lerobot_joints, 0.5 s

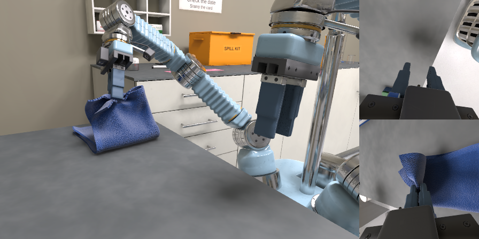R joints 17 36 59 49 -28 90 20, 604 -152 831, 23 51 -83, 12 -86 -49, 7. L joints -13 14 9 66 -25 99 -67, 491 216 841, 14 1 -99, -98 -12 -14, 36. Torso joints 183. Camera 794 441 954, -51 -81 -28, -85 53 2
{"right_j1.pos": 16.6, "right_j2.pos": 36.1, "right_j3.pos": 58.7, "right_j4.pos": 48.5, "right_j5.pos": -27.8, "right_j6.pos": 90.4, "right_j7.pos": 20.5, "right_grip.pos": 7, "left_j1.pos": -13.3, "left_j2.pos": 13.5, "left_j3.pos": 8.6, "left_j4.pos": 66.4, "left_j5.pos": -24.6, "left_j6.pos": 99.0, "left_j7.pos": -67.2, "left_grip.pos": 38, "t1.pos": 183.4}

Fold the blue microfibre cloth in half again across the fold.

{"right_j1.pos": 30.5, "right_j2.pos": 42.3, "right_j3.pos": 62.3, "right_j4.pos": 46.8, "right_j5.pos": -17.9, "right_j6.pos": 92.3, "right_j7.pos": 11.1, "right_grip.pos": 5, "left_j1.pos": -13.3, "left_j2.pos": 13.5, "left_j3.pos": 8.6, "left_j4.pos": 66.5, "left_j5.pos": -24.6, "left_j6.pos": 98.9, "left_j7.pos": -67.1, "left_grip.pos": 38, "t1.pos": 183.8}
